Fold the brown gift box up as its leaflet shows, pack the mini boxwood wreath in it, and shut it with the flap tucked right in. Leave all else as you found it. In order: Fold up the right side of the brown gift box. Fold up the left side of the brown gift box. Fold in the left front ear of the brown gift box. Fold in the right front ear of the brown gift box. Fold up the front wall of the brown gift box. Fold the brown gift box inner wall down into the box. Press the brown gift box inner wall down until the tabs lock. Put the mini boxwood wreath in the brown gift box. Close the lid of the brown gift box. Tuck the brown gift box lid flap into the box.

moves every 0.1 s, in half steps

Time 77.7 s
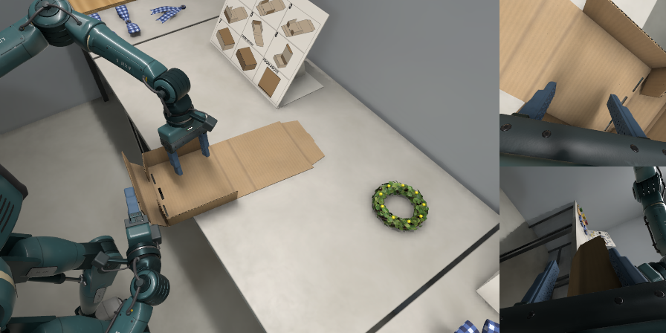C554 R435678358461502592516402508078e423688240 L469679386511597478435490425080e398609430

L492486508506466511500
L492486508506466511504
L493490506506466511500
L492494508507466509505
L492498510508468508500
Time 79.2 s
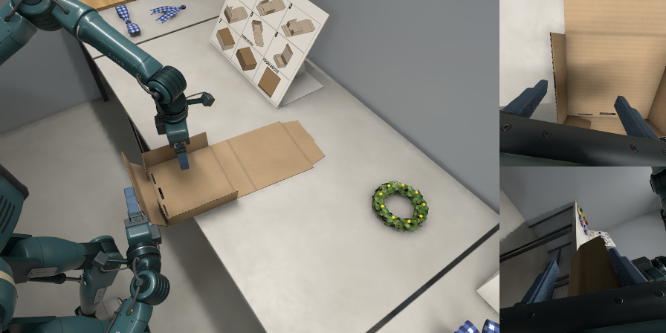C554 R435678358461502592515402508078e423689240 L461677395499600504529504404104e399596423

L495540502506470500500
L497548501504482502500
L500546500
L502538501500500500500
L499528502
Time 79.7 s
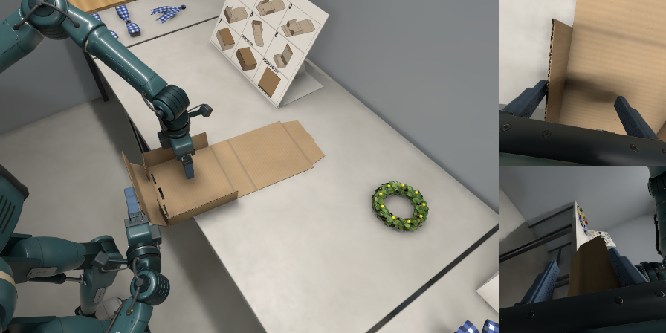C554 R435678358461502592515402509078e423689240 L461688395497600506542507410104e403601421

L499522502
L500516500
L501510498
L499508497
hold
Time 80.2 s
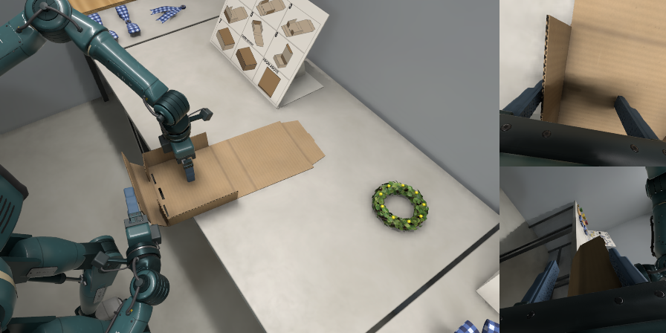C554 R435678358461502592515402508078e423689240 L461691395498600506542506409103e403602422

hold
L499508497501500503503
L500510496501500503494
L500512494
L500512496502500501491
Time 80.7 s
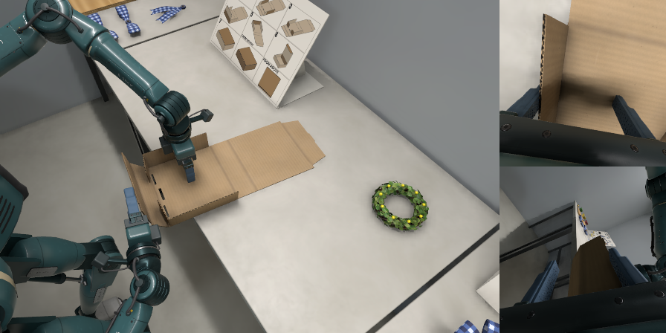C554 R435678358462502592515402508078e423689240 L461691394499600505542505409095e403603421

L498512499
L500514500503500503497
hold
L500516500503500503497
hold
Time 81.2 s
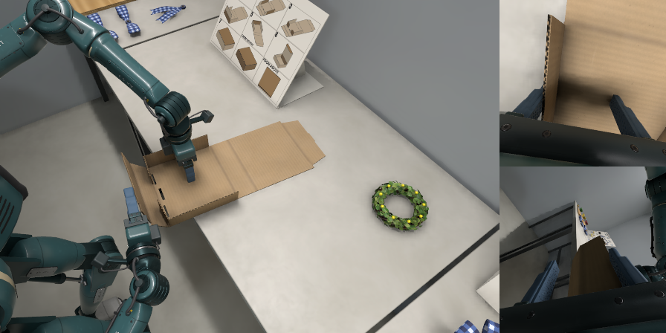C554 R435678358461502592515402508078e423689240 L462691393499600504542504409088e404603421

L498516499506500502500
hold
hold
hold
R508504501499498502492
R516506502500496504500
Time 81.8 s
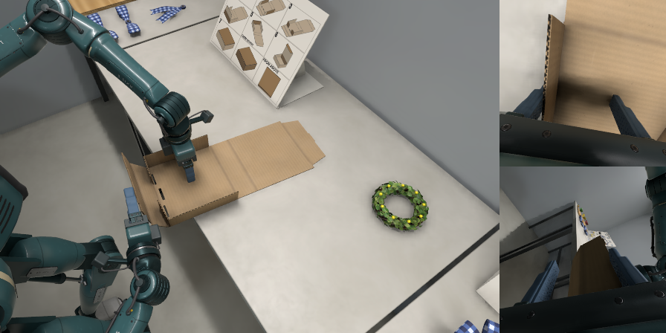C554 R436679358461502592516402509078e424689240 L462691393499600504542504409088e404603421

R524502505500498506500
R527500509497500507500
R527500513494500510500
R531502515493500512500
R532500516492500514500
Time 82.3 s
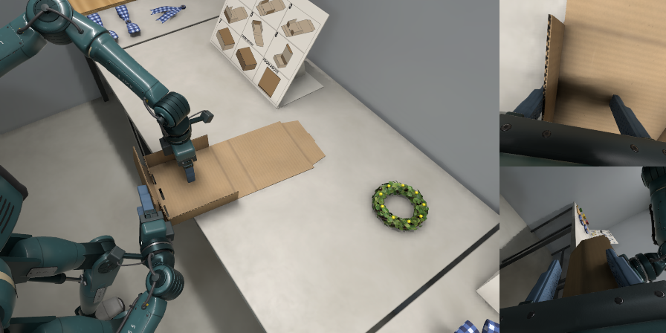C554 R442679360460502592524404512070e429689244 L462691393499600504542504409088e404603421

R534498516491500516500
R529498514493500517500
R521498513493500517500
R516498513491502516500
R513500516492504514500
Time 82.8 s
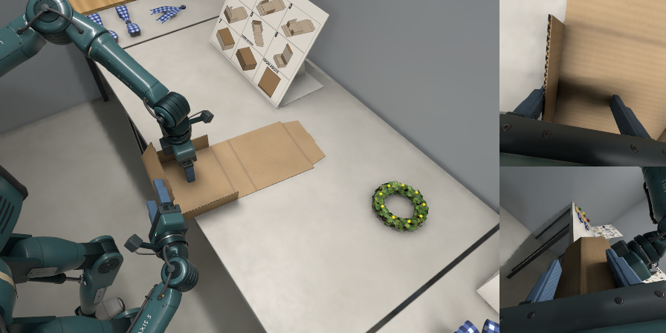C554 R449678364459502591538409519070e435689249 L462691393499600505542504409088e404603421

R509502515492502514500
R507502514492502514500
R508502512491504511500
R504502510492504508500
R503502508496502505500
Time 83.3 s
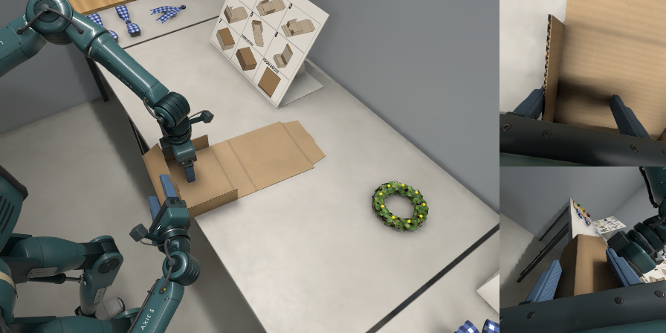C554 R450678367462505592548416524070e437688250 L462691393499600505542504409088e404603421

hold
R501502503
hold
R501502503499500502500
R505502504492504508500
R507504505488506514496
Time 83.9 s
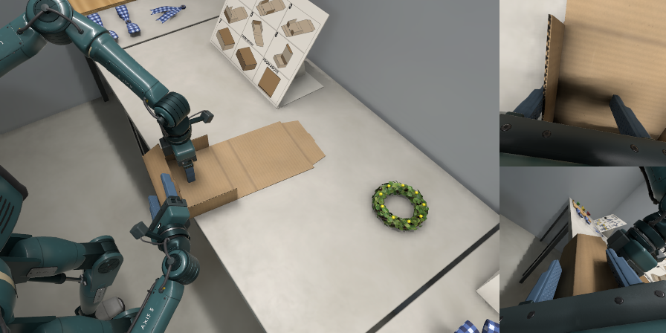C554 R451678368463506593551418526069e438687250 L462691393499600505542504409088e404603421

R507506503483508519500
R507508503480510522493
R509508504480510522500
R507508503481510520496
R507508503479510519500
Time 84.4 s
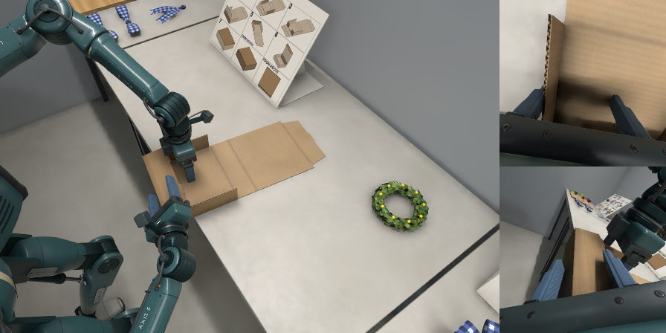C554 R452679368468515594567434534060e442684247 L462691393499600505542505409088e404603421

R507508503480508518496
R507508503480506518500
R507508503482506518496
R506510502481506520500
R506510502481506520495
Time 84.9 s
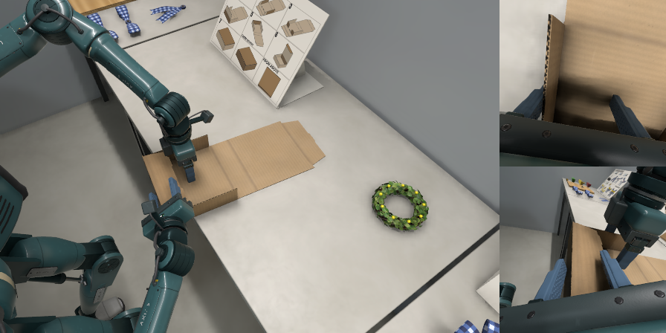C554 R453681369469526592579454540053e448679247 L462691393499600505542505409088e404603421

R504512502481504520500
R504510502482504518500
R504508502487502510500
R504506502494502504500
hold
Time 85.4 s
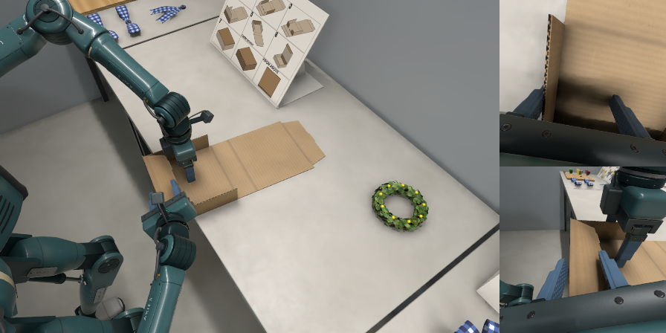C554 R453682369468532589585469542049e451678248 L462691393499600505542505409088e404603421

hold
R502508501492500508496
R500510500485500515492
R500512500481502520500
R502510501481502520494
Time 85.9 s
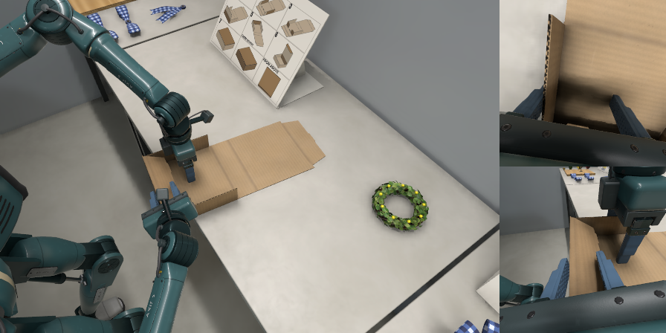C554 R453683369465537586588482544041e453676249 L462691393499600505542505409088e404603421

R500510500482500523500
R502510501482500523495
R501514498484500513500
R502516496488500502494
R500518494490500498500
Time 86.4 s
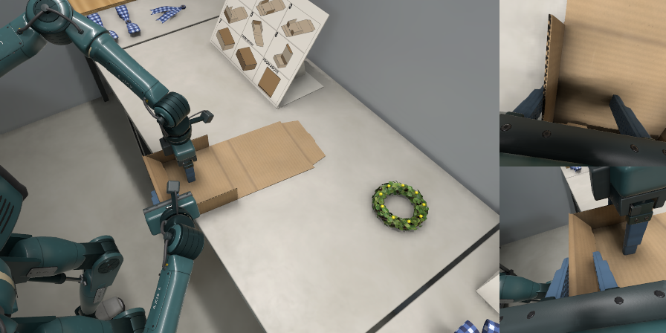C554 R452685368459542581589500545031e456675252 L462691393499600505542504409088e404603421

R502518494491500496494 L497516501
R500516494490500494500
R502516494490500494494
R500514494491500496500
R502514494491500496493
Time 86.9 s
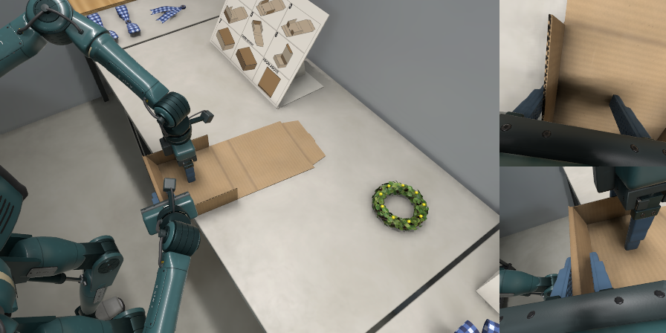C554 R451686368461549578590500544023e457674252 L462691393499600505542504409088e404603421

R500514494
R499512493494500500490
R497512492
R494512493493500501490
hold
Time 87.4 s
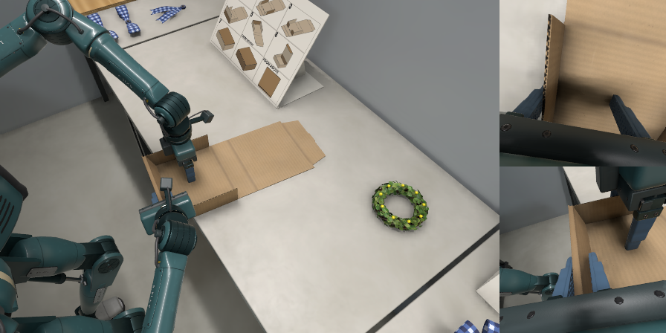C554 R451686367464550578590497544020e457673251 L462691393499600504542504409088e404603421

R494514493
hold
hold
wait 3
R494510493
R494508493
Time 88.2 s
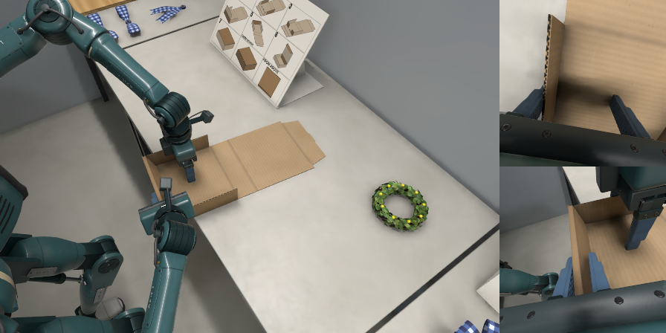C554 R451686367464550578590497543019e457673251 L462691393499600504542504409088e404603421

R496504494
R496502494
R495500496
hold
R497498497496498505490
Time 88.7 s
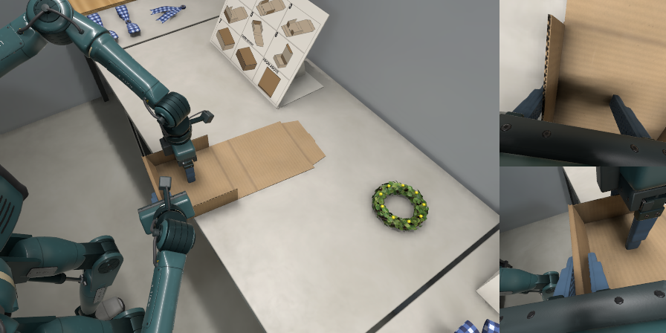C554 R451686367464552578590498543018e458673252 L462691393499600504542504409088e404603421

hold
hold
R499500497497498503492
R499500497498498504493
R501500498498500504494
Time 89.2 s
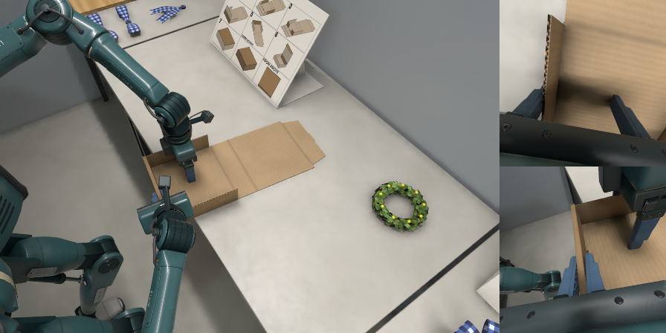C554 R450685367463552577590499544010e458673252 L462691393499600504542504410088e404603421

R503502499499500502495
R503502499499500502495
hold
R502502501500500500506
hold
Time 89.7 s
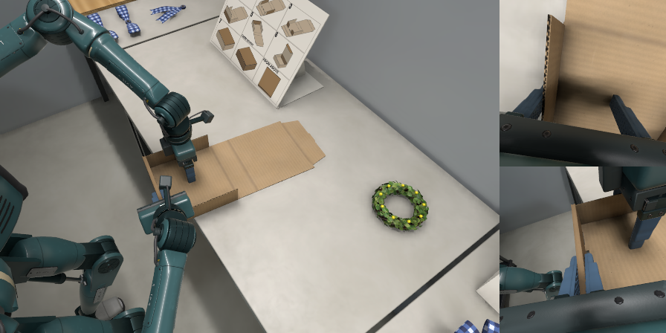C554 R450685366462552576589500545009e458673252 L462691393499600504542504410088e404603421

R503502499
hold
R503506499
R503508497
R503510497
R503512497
R503514497
hold
R503514497
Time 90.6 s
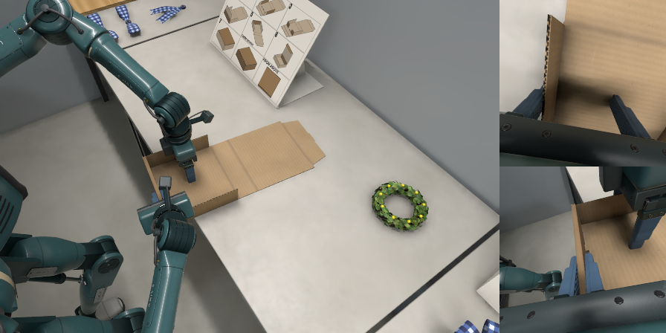C554 R450686366462552576589500545009e458673252 L462691393500600504542504410088e404603421

hold
hold
hold
R503510499497502501507
R503504499499502502500
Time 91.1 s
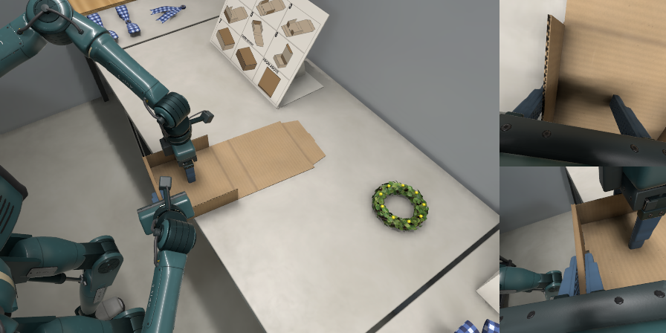C554 R450686366462552576589500545009e458673252 L462691393500600504542504410088e404603421

R502504501504500502500
R502504501509500504500
R500504500514500508500
R500504500516502509507
R500508500512502507500
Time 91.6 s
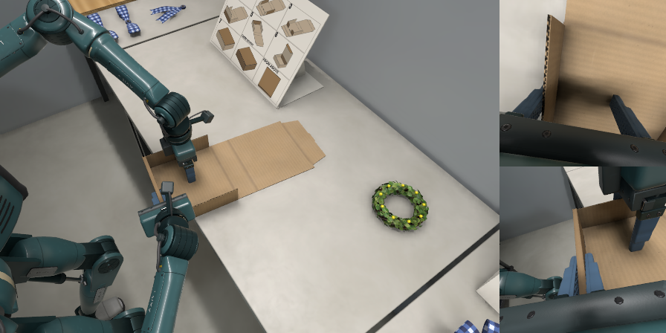C554 R450685367460544580589499545010e455674250 L462691393499600504542504410088e404603421

R499510502508502506500
R498514504
hold
R498516504
hold
hold
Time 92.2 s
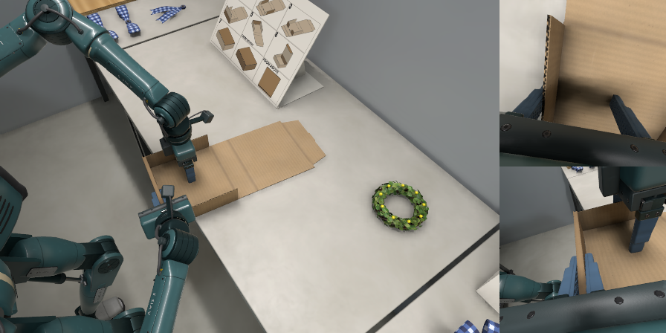C554 R450685367460541582590499544009e454675249 L462691393500600505542504409088e404603421

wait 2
R499512502500500504490
R500508500
R500506500501500503500
R500506500502500501514
R502506501502498501505
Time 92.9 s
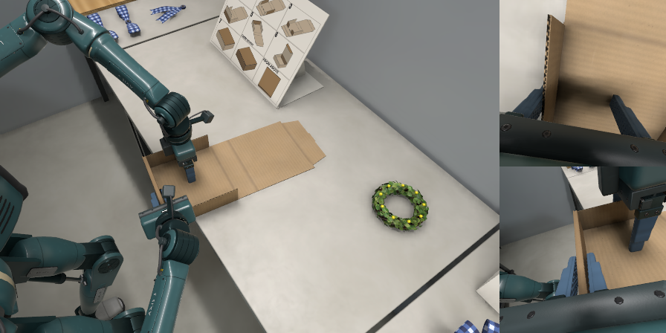C554 R450685366459541582589500545016e454675249 L462691393500600504542504409088e404603421

R503504503503496503505
R502500505501496503500
R500502504502494501500
R500502504
hold
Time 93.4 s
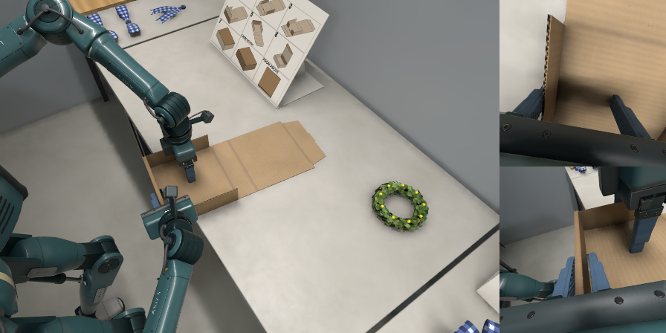C554 R450685367457540581588500547020e454676250 L462691393499600504542504409088e404603421

hold
R501500503500500500504
R502498501500500500510
R501494498497500501500
R500488494496500498500
R501478487494500498500
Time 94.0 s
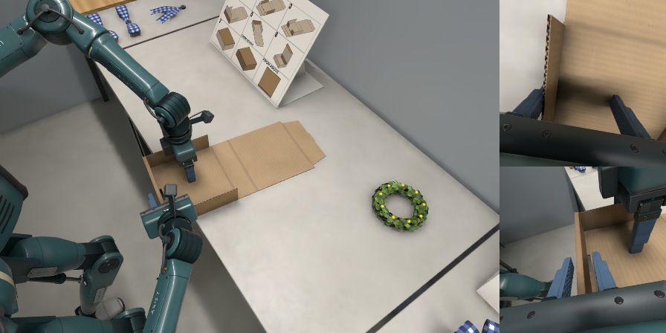C554 R450684366457541581588500547030e455674250 L462691393499600504542504409088e404603421

R504468484493500497500 L495516502505500504504
R509460484489500495500 L494510504
R514458482487502495503 L493504506505500504511
R523464477489512495500 L493496506
R528474475491524496500 L494488504503500503504
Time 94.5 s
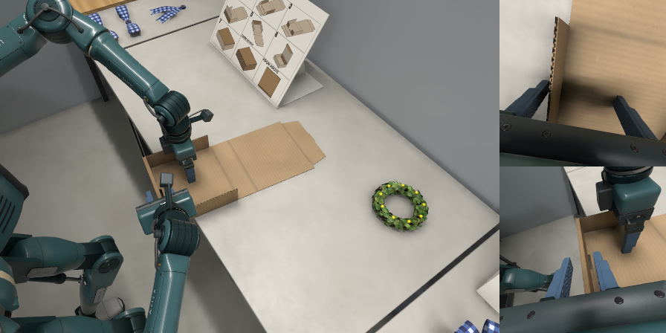C554 R454674361463551578590501543033e460667247 L461691394498600505542505410100e403603421

R532478474491530496500 L495468507
R537480474491530496505 L494452508
R540484476490530498500 L492442510e481462503
R541488478492530499500 L486444507500500500490
R544492477492528499500 L469458502
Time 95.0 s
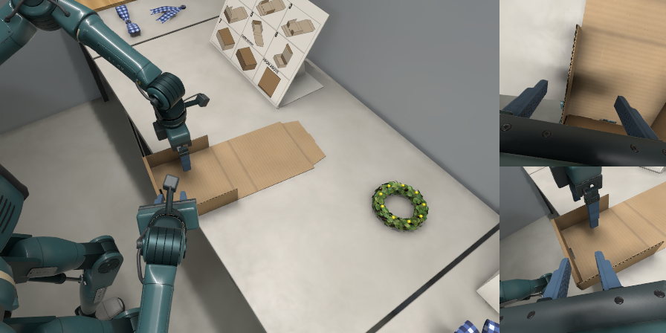C554 R464668354487558580599501515038e461659239 L459678396498600506542506410101e399595423

R544496477494528500504 L450478496498500499482
R549496477494528498500 L442486493
R549500477494526498500 L442488493498500499488
R551502476494526500500 L440488493
R555502477493528501504 L440486494497498501487
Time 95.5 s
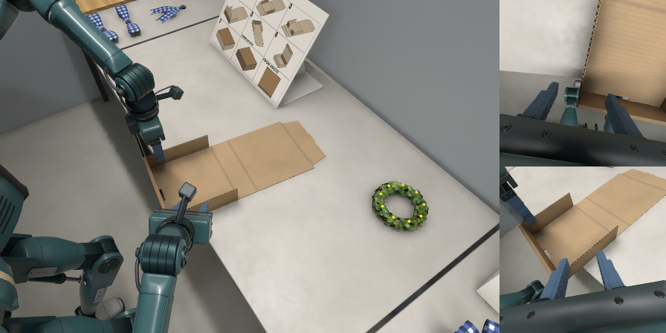C554 R477668347508563577599500490042e460654234 L444673394499600505542505410073e388588429

R557502478494528500500 L441484495496498500500
R558504481494528500500 L444486494496500498487
R560504481496528500500 L442488493498500499500
R562504482495530502504 L441488495497500501488e458482513
R566502482495530502500 L441488495497500501500
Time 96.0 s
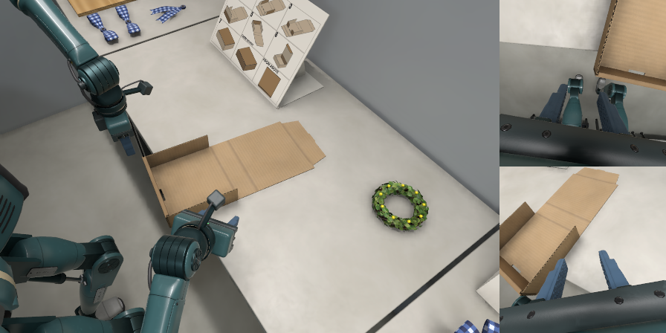C554 R494668341527567569593500463050e461653234 L428669393500600502543502410043e375583434

R568502483495530502500 L443486496498498499488
R570502483495530502500 L443486496498498499500
R572502484495530502503 L448486496
R573504485495530502500 L468492498497500501500
R580504485495532502500
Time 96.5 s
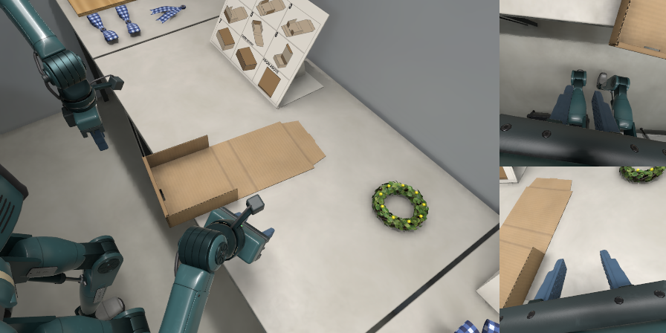C554 R513669337544571555579500438053e464654240 L414666392501600500544500410031e364581438

R581502488497532503500
R579502487497532503503
R581502488497532503500
R584502490497532503500
R588504491497532503500 L500500500
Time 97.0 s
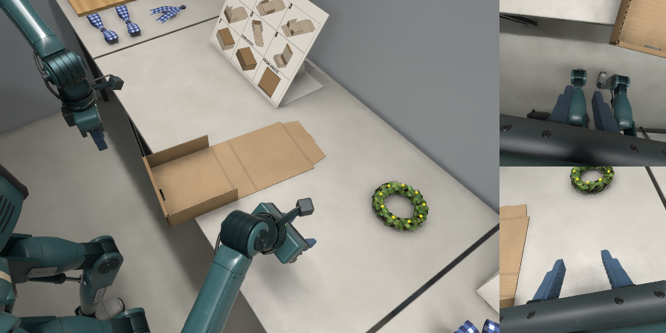C554 R536670333555574538557500418056e470655252 L414666392500600500544500410031e364581438

R591504490497532503503
R593504489498532504500
R594504492498532504500
R598506493498534504500
R596504494498532504500
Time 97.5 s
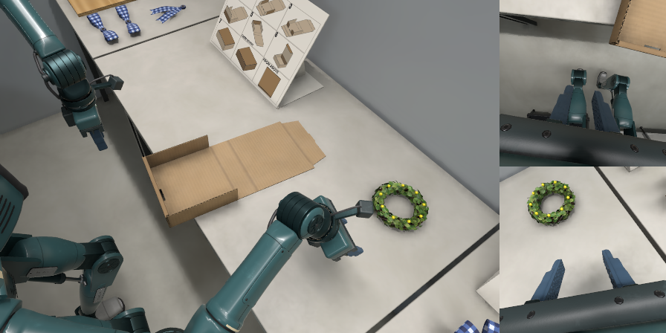C554 R562671330560578518528500404059e476650272 L414666392500600500544500410031e364581438

R556502495499520502500
R518498499500508500504
R503500499
R502500501501500498497
hold
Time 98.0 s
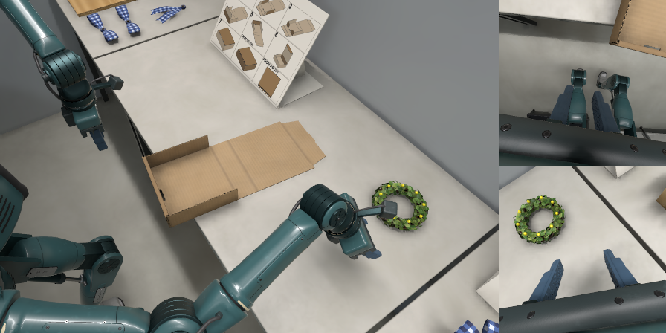C554 R569672330561579512520500402061e478646279 L414666392500600500544500410031e364581438

hold
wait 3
R498500499 L500498500
hold
hold
hold
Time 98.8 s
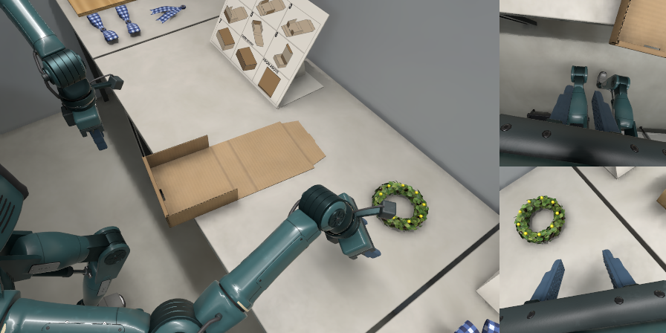C554 R569671330561578512520500402060e478646279 L414666392500600500544500410031e364581438

B504500500
B516500500
B531500500
B544500500
R504504502 B552500499
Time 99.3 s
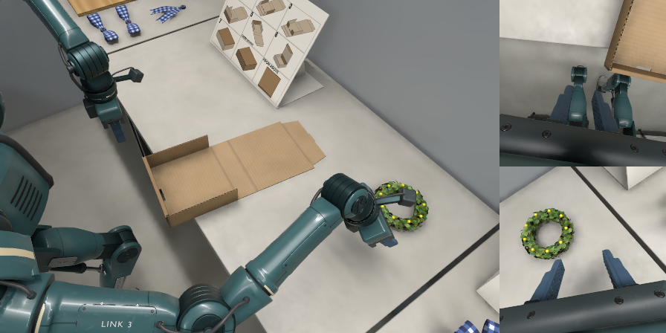C554 R581671337561578512520500402060e488646285 L427666399501600500544500410031e374581444

B553500499
B546500500
B535500500
B519500500
hold
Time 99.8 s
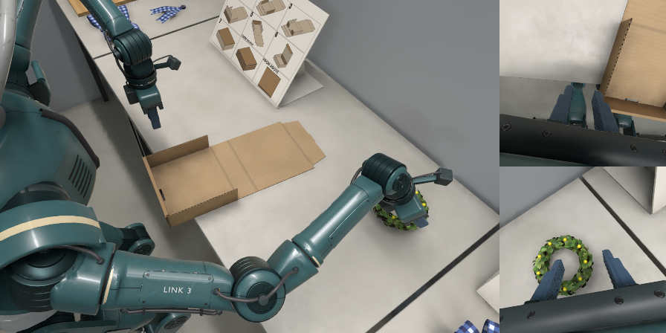C554 R599672347561579512519500402060e507646296 L444666409500600500544500410031e393581455

hold
hold
hold
hold
hold
L498500499
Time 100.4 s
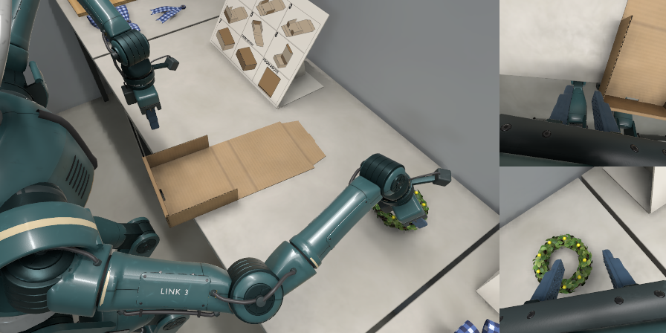C554 R597671347561578512520500402060e506646296 L443666409500600500544500410031e392581455

hold
hold
hold
R504512502
R507526503500500500503
R510540506
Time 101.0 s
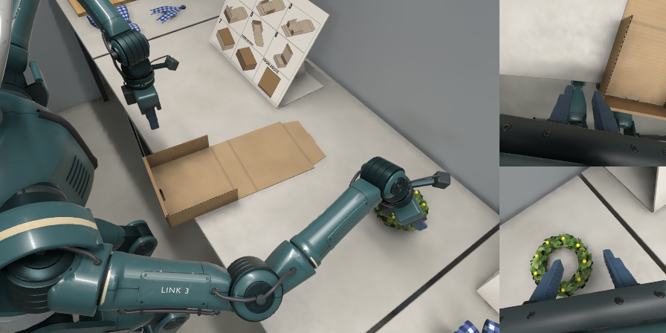C554 R599675347561578512519500402063e506646297 L443666409500600500544500410031e392581455

R513548510500500500496
R514546508e499498513
R512538503
R510532502
R507530505
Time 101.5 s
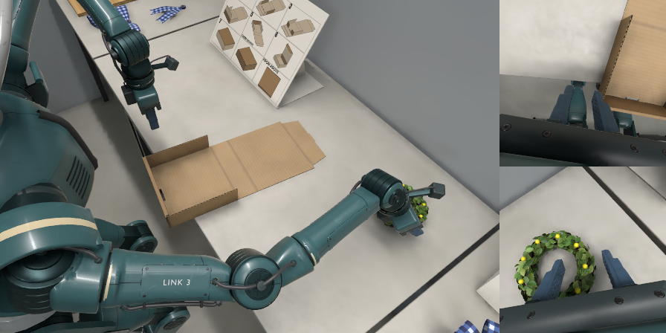C554 R602686349561578512519500402058e506647301 L443666409500600500544500410031e392581455

R508524501
R506520500
R504512502
R503510499
hold
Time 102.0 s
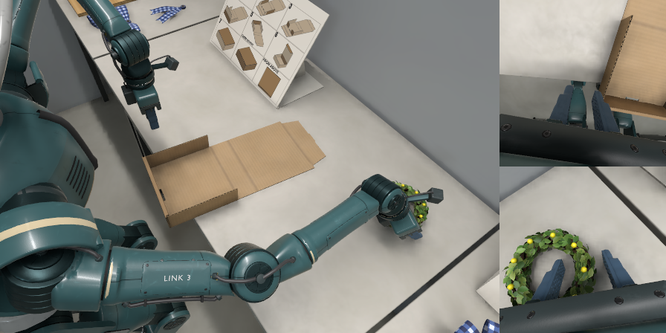C554 R603691349561578512519500402058e506647304 L443666409500600500544500410031e392581455

hold
hold
R500500500500500500496
hold
R500500500500500500496
R500500500500500500496
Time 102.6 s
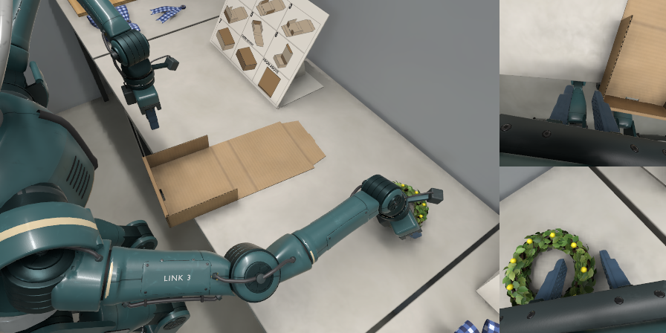C554 R603691349561578512519500402052e506647304 L443666409500600500544500410031e392581455

R500500500500500500496
R500500500500500500496
R500500500500500500496
R500500500500500500496
R500500500500500500496
